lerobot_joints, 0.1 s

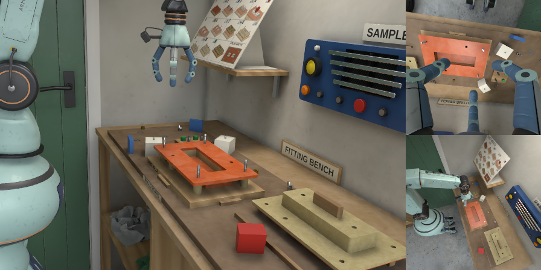R joints 3 0 107 0 66 -70, 394 -21 298, 0 -1 -100, 38 92 -1, 82, tips 0 -55 146, 40 23 147, -40 23 147. Torso joints 291. Base. Camera -24 -1075 475, 43 86 -29, 90 -43 6
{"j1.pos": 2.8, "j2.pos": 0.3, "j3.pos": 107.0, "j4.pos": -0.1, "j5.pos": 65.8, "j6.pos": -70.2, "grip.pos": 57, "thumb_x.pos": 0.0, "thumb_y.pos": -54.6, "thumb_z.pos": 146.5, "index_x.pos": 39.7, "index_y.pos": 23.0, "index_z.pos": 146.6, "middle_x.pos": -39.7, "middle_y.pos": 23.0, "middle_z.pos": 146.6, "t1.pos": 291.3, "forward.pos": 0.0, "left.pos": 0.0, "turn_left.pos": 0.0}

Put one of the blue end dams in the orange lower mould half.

{"j1.pos": 0.0, "j2.pos": 0.0, "j3.pos": 110.8, "j4.pos": 0.0, "j5.pos": 62.2, "j6.pos": -58.9, "grip.pos": 44, "thumb_x.pos": 0.0, "thumb_y.pos": -45.7, "thumb_z.pos": 146.5, "index_x.pos": 29.7, "index_y.pos": 17.0, "index_z.pos": 146.6, "middle_x.pos": -29.7, "middle_y.pos": 17.0, "middle_z.pos": 146.6, "t1.pos": 291.4, "forward.pos": 0.0, "left.pos": 0.0, "turn_left.pos": 0.0}
